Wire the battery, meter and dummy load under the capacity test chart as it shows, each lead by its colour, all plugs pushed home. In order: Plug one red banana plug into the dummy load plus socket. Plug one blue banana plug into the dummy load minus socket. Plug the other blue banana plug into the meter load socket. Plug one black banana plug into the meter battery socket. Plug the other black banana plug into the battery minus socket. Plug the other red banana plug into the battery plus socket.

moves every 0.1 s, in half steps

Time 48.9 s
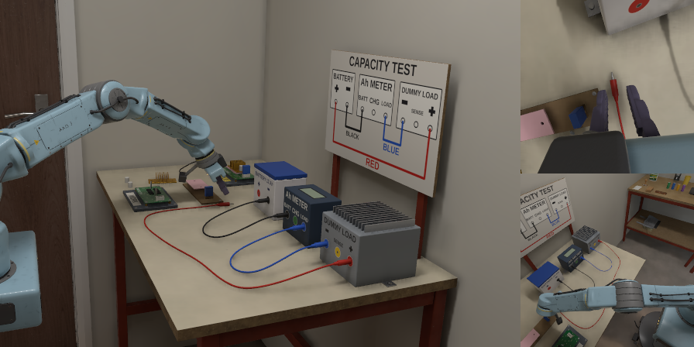C515 R477628658545588513530499405026e408553591

R500514500500502500500
R500526500
R500536500500504500500
R501536498
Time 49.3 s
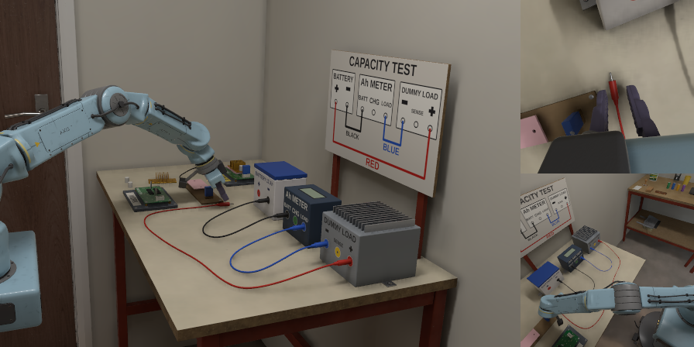C515 R477634658545588512527499404026e408556592

R501530496
R501520496
R501514496
R501508498
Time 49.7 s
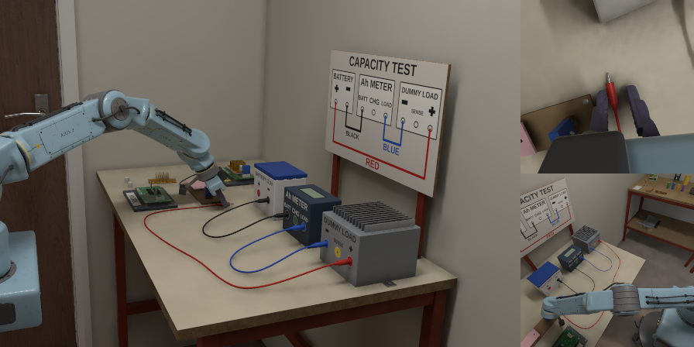C515 R477638658545588512527499404026e409559592

hold
R500500500
R500500500500500500474
hold
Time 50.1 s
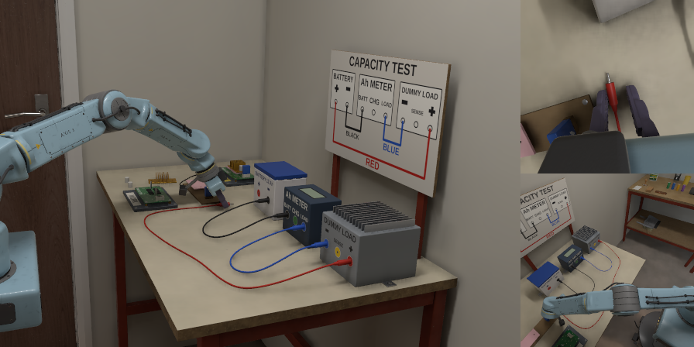C515 R477638657545588512527499404022e409559592

hold
hold
hold
hold
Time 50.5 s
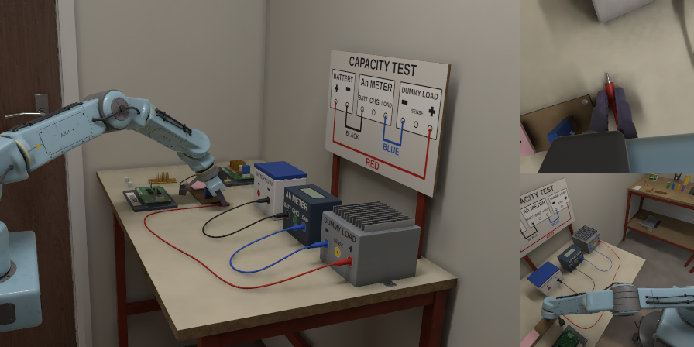C515 R477638657545588512527499404010e409559592

hold
hold
R503488499
R506476495
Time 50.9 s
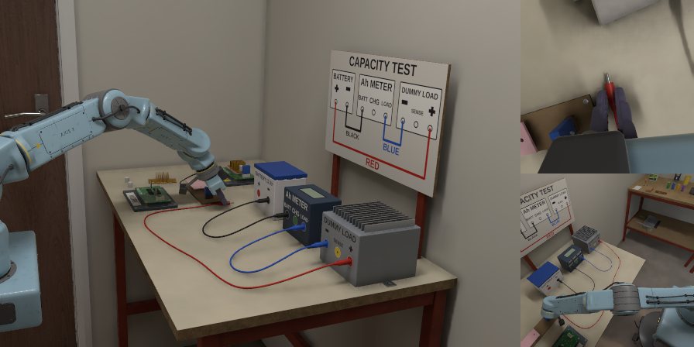C515 R477636657545588512527500404010e409558592

R514464488500494500500
R527460481500490500500
R546462472500488500500
R558472468500486500500
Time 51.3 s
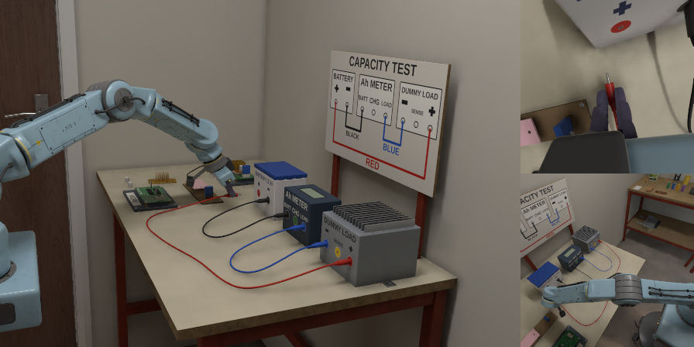C515 R485629653544588515534499406010e413552588

R556484473500488500500
R546492485500492500500
R530500497500496500500
R516502501
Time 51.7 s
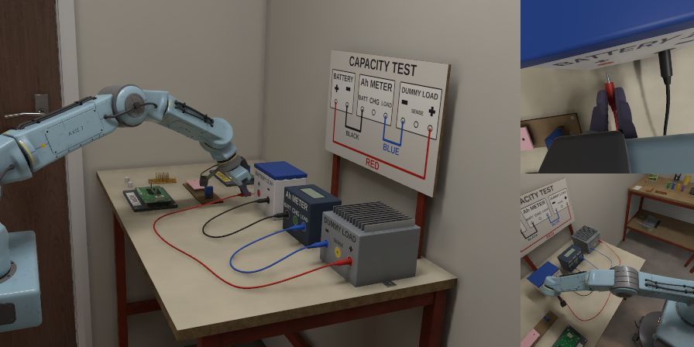C515 R493628650543589518539499408010e420553583

R506500502
hold
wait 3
R502500501
R506498502
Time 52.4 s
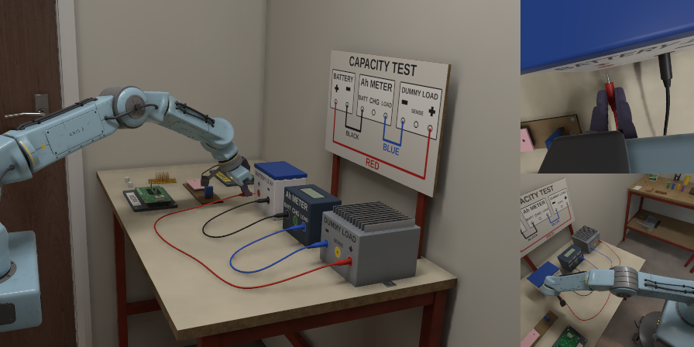C515 R494627650543588518539499408010e421554583

R510498503
R511500504
R511500504
R511500504
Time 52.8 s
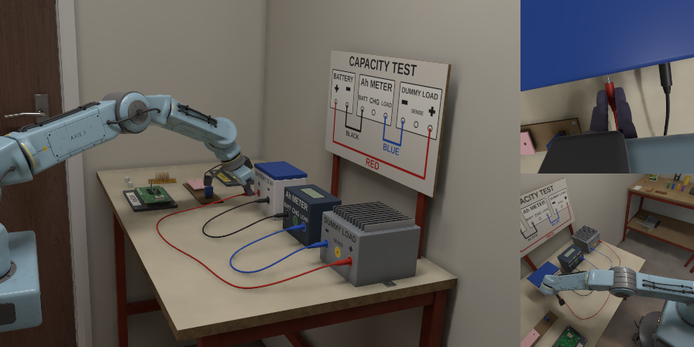C515 R496627651543588518539499408010e423558583

R510500503
R511500504
R513500504
R515500505
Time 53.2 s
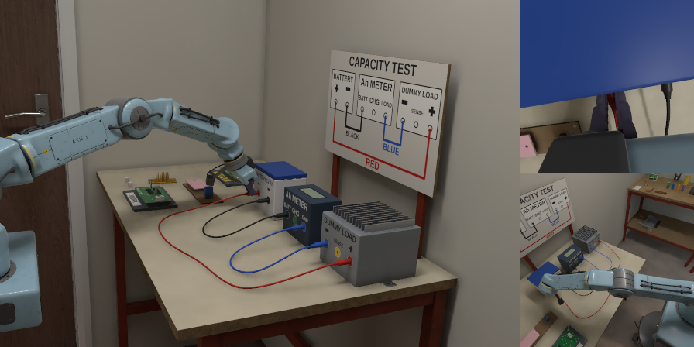C515 R497627652543589518539499408010e424561583

R515500505
R515500505
R517500505
R515500505
